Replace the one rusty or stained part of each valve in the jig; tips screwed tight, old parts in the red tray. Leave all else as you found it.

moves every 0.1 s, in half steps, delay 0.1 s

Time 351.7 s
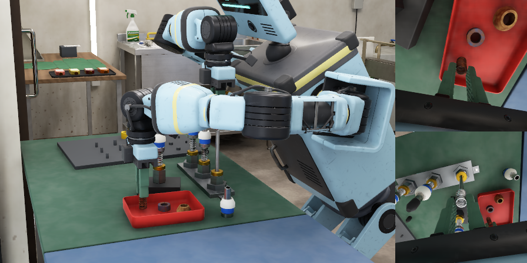C516 R512586594500600500536500407018e479540664 L466626556500600500536500407018e533567520

hold
hold
hold
R500526500
R500556500
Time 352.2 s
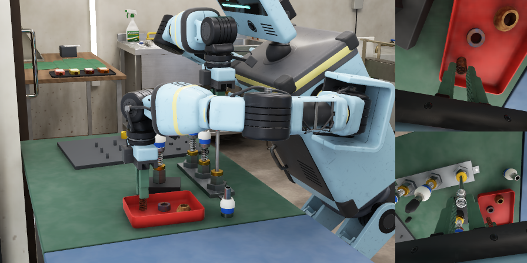C516 R512586594500600500536500407018e479541663 L466627557500600500536500407018e533568520

R500574500
R500578500
R500578500e488530497
R500572500
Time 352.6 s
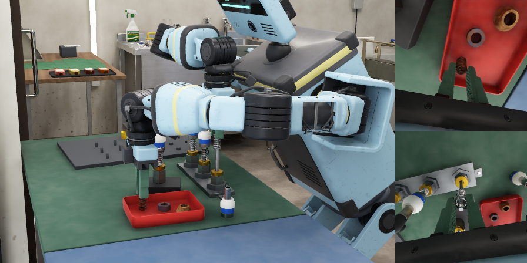C516 R512601594500600500536500407018e476548662 L466627556500600500536500407018e533568520

R500552500
R500532500
R500514500
R500504500
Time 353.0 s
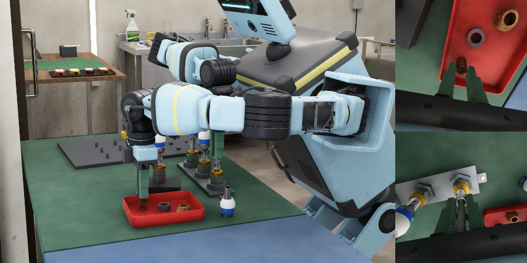C516 R512613594500600500536500407018e474553662 L466627556500600500536500407018e533568520

hold
hold
L500500500500500500514
hold
hold
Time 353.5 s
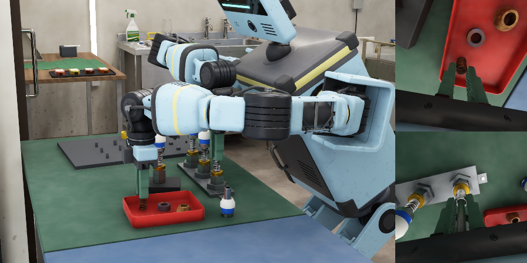C516 R512613594500600500536500407018e474553661 L466627556500600500536500407023e533568520

hold
Re500500500 L504488499e503486500
L510466500
L532456498
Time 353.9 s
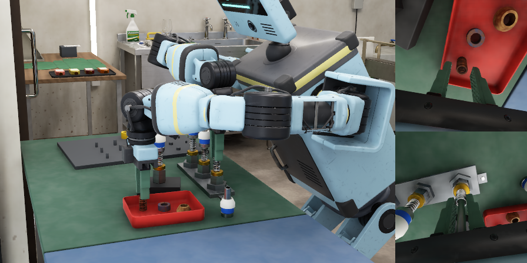C516 R512613594500600500536500407018e474553661 L467626556500600500536500407032e534566520

L565464495
L589476493
L599484493e568490457
L603486492499500498500e573486460
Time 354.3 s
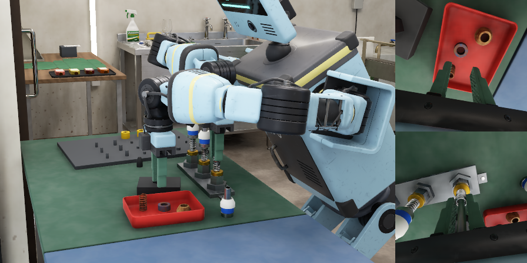C516 R512613594500600500536500407018e474553661 L479618556499600500536500407032e543563514

L605486491
L603488492
L602488493
L589490493
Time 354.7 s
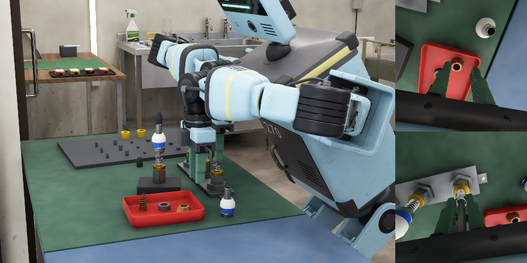C516 R512613594500600500536500407018e474553661 L501615555500600500536500407032e560562505

L566492493
L540494496499500498500
L517498499
hold
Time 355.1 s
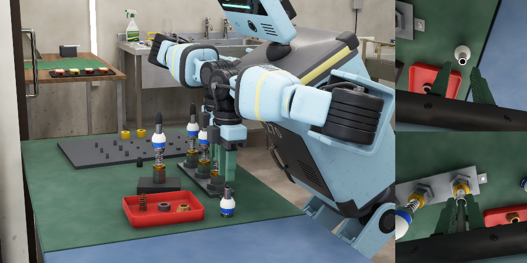C516 R512613594500600500536500407018e474553661 L516613554500600500536500407032e572563501

hold
R500500500500500500514 L500518500
R500496500 L500534500e499510498
R500474500 L500542500e500512497
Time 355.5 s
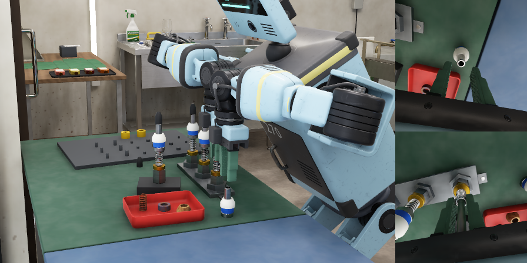C516 R512613594500600500536500407024e474553661 L517615554500600500536500407032e572563501

R500446500 L498542501e500510497
R500418500 L498534501e497510500
R498402501 L500520500
R495400504e517450512 L500510500
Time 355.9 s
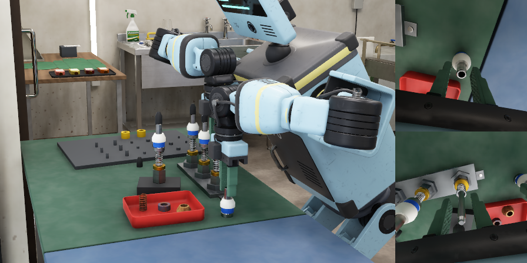C516 R512603594500600500536500407032e476548663 L517623554500600500536500407032e571566501

R489410512 L500504500501500502468
R468430528
R449452545
R435472557
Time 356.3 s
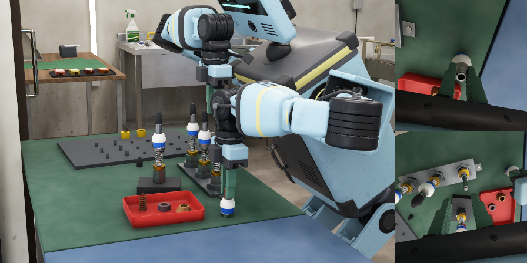C516 R508583597500600500536500407032e477540667 L517625554500600500536500407015e572566501

R430490563500500500500
R427504566e470516578
R422514569e472520581
R424528568e474530580
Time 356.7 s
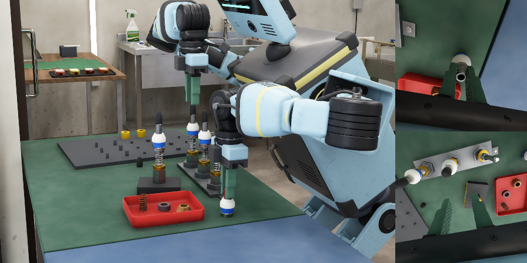C516 R493580610500600500536499407032e471542683 L517625554500600500536500407015e572566501

R427542566e477536574
R430552560
R435558559
R436564558
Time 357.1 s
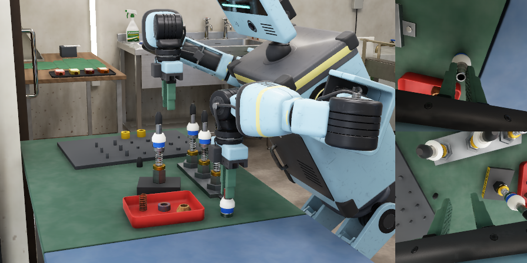C516 R477588624500600500536500407032e466549699 L517625554500600500536500407015e572566501

R438566557
R443576550
R452584543e498546545
R460586537e500540538
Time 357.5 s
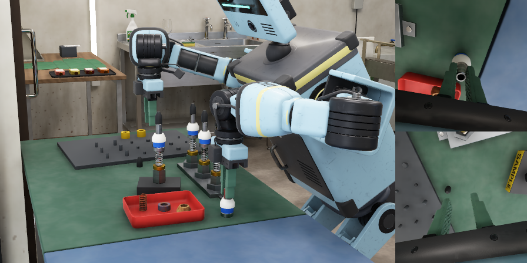C516 R463603636500600499536499407032e464560713 L517625554500600500536500407015e572566501

R467582529e500538528
R478566520
R487548513
R494522505
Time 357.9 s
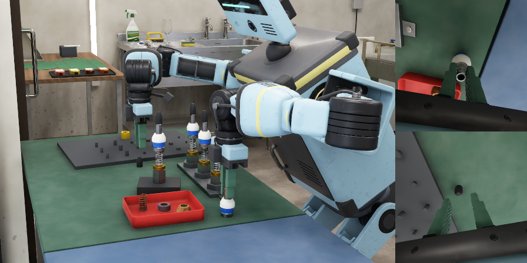C516 R456620642500600500536499407032e464569720 L517625554500600500536500407015e572566501

hold
R500500500
hold
R500502500 L500496500
R500518500 L500474500
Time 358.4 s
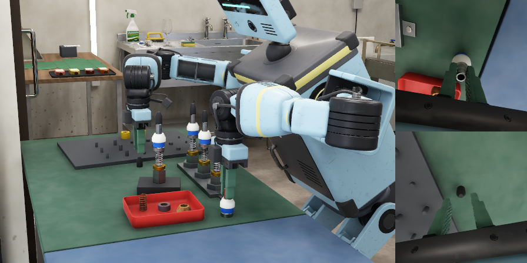C516 R455623643500600500536500407032e464570720 L517625554500600500536500407015e572566501

R500536500 L500448503
R501544502 L497424515499500498500
R500544500 L494410531
R500536500 L490410549
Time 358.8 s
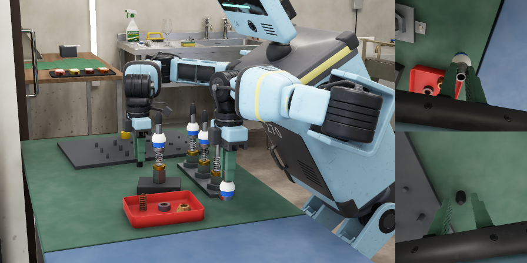C516 R455631643500600500536500407032e464574720 L516612556500600500536500407015e571562502

R498524501 L488416558
R500512500 L487418564
R500504500500500500468 L487418564e454440542
L487420567e458438546
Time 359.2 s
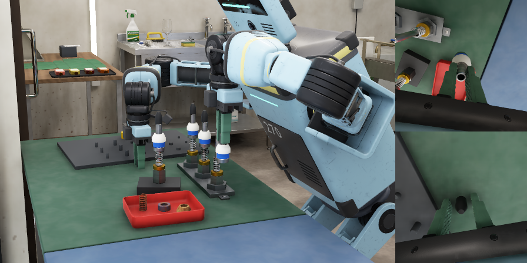C516 R455635643500600500536500407031e463576720 L513593569500600500536500407015e560551508

L487422567e459442551
L485428571e458446556
L483438572
L486456562
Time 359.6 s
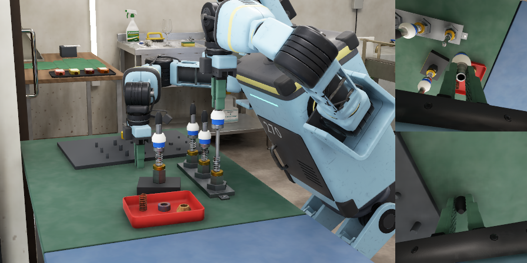C516 R455635643500600500536500407017e463577720 L510576584500600500536500407015e551538519

L490470546
L495486522
L499496506
hold
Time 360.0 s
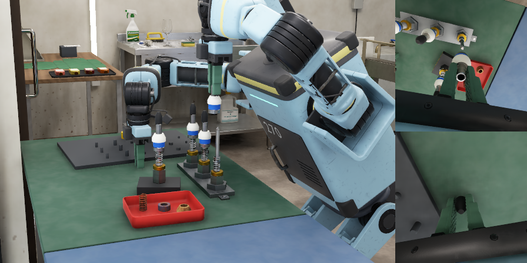C516 R455635643500600500536500407017e463577720 L508571592500600500536500407015e545532528

hold
L507520502
L512538506
L511542504
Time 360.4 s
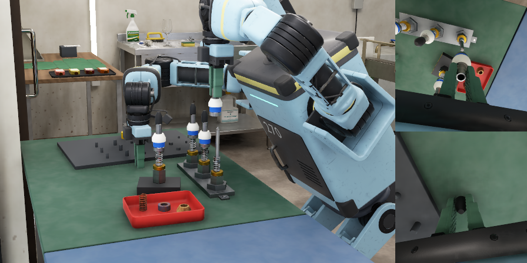C516 R455635643500600500536500407017e463577720 L509574593500600500536500407015e545533527

L506536501
L503528500
L500520500e500502497
L500516500
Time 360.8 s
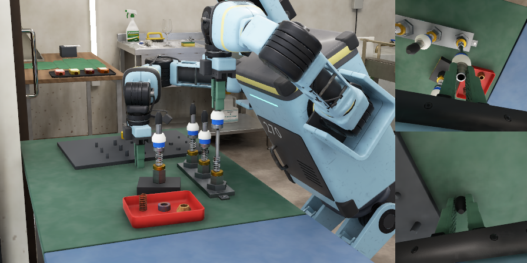C516 R455635643500600500536500407017e463577720 L510581593500600500536500407015e544536526

L500514500
hold
L498502501
hold
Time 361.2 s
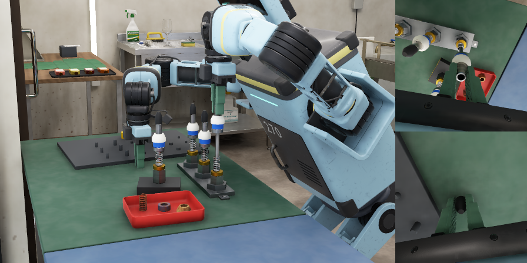C516 R455635643500600500536500407017e463576720 L510584593500600500536500407015e544536525

hold
L500524500
L500550500
L500562500
L500562500
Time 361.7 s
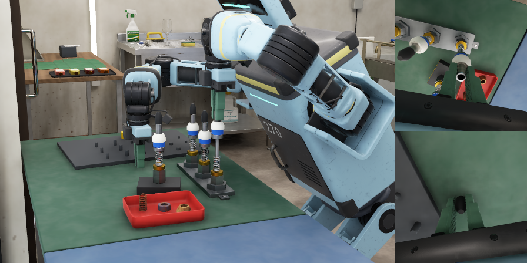C516 R455635643500600500536500407017e463576720 L510589593500600500536500407015e543539525

L500546500
L500528500e499508496
L500512500
hold
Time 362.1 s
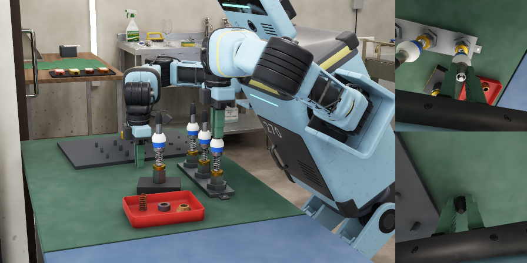C516 R455635643500600500536500407017e463577720 L510600593500600500536500407015e541543523

hold
R500474500 L500502500502500499517
R502444499500498500500e502468499 L500498500
R508420491500494500500e501456492 L500476500500500500500
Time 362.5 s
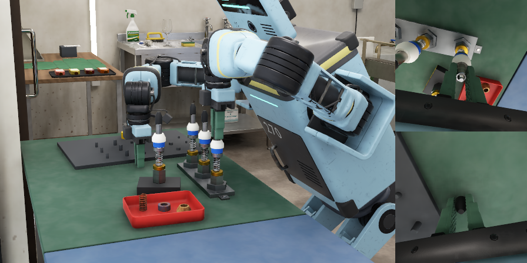C516 R455633643500600500536500407017e463576720 L510600593500600500536500407016e541543523

R519408482500488500500e499454483 L500448497
R532404472500480500500e500454472 L503430490e511484504
R540408463500472500500e500454462 L507424477e531476494
R548416457502466499500e500454452 L516448449
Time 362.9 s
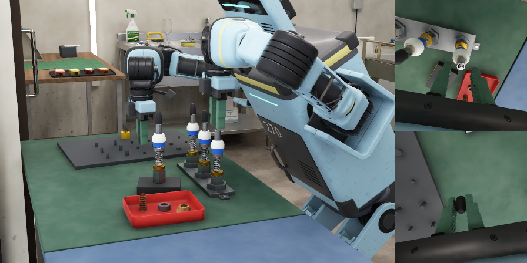C516 R459614640500600499544500410017e464566717 L510590592500600500536500407032e543540524

R556420451500462500500 L524474425
R562430443500458500500 L529490414
R565438441500456500500 L529492414
R565442441500454500500 L530492415
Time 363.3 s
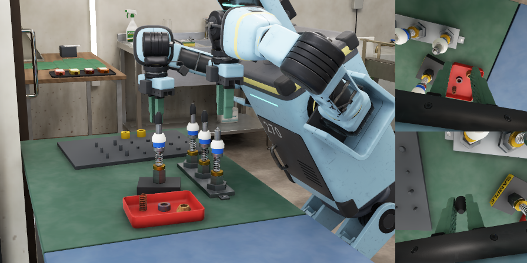C516 R471597629500600500568500426017e464557705 L515582578500600501536501407032e556541515

R567444439499452498500 L533494416e574528462
R568448438499452498500e517468425 L533494416
R570454437500452500500e523466423 L533492416
R572470436500450500500e525476419 L534492414
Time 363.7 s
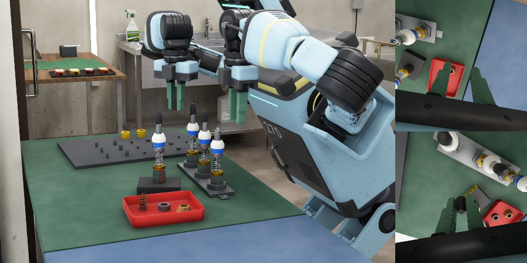C516 R486585616500600500589500455017e466550689 L522581560500600501536501407032e572548506

R576488435500448500500e527488418 L535492419
R576500432500448500500 L529494434
R572506436500450500500 L521496453
R557508450500460500500 L510498474
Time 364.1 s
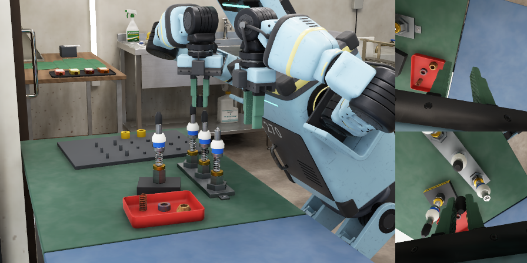C516 R503581602500600500600500493017e473546671 L530580543500600501535501406032e586556501

R541506465497472500500
R521502481497484500500
hold
R500500500
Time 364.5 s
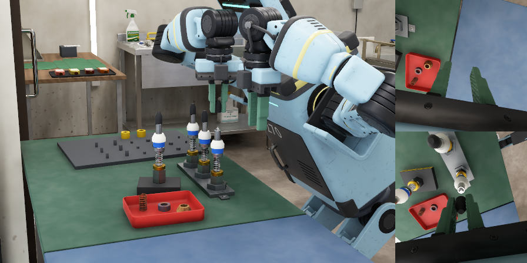C516 R512582594500600500599500516017e477547660 L531579539500600501535501406032e588557501

hold
R500504500500498500500
R498520501500488500500
R498538501500478500500
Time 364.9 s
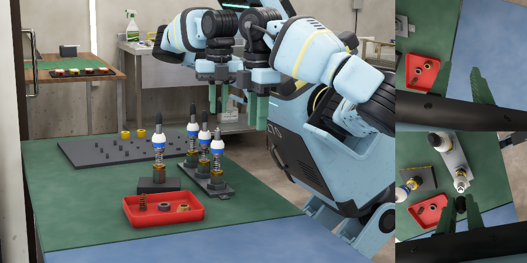C516 R512583594500600499598500518017e477547660 L531579539500600501535500407032e588557501

R498542501502480499500
R500538500
R500528500500498500500
R500518500
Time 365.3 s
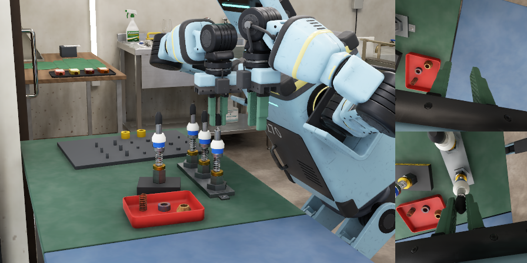C516 R512591594500600500596499528017e475553660 L531579539500600501535500407032e588557501

R500508500
hold
R500502500
hold
R500502500500506500500e503492500
R500502500500546500500e503480508
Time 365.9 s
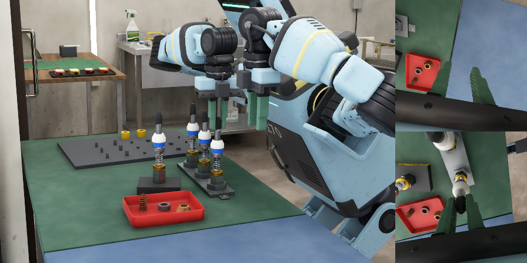C516 R512593594500600500596500528017e475554660 L531579539500600501535500407032e588557501

R497502500500588500500
R497502500500606500500
R500502500500608500500
R500502500500608500500e509470508
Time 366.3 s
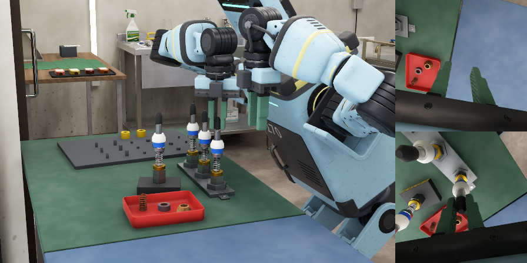C516 R512593594500600500597500475017e475550661 L531579539500600501535500407032e588557501

R500502500500610500500
R499500498500610500500
R497500500500610500500e512468511
R498500501500610500500
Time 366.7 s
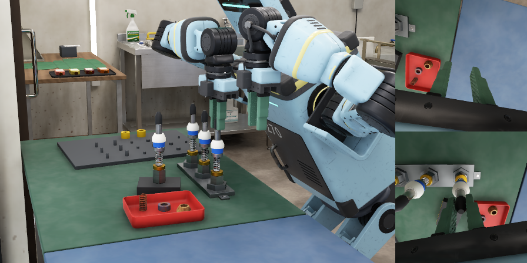C516 R512593594500600500548500412017e477544663 L531579539500600501535500407032e588557501

R500500500500610500500
R500500500501610502500e521462507
R499500498501608502500
R500500500500608500500
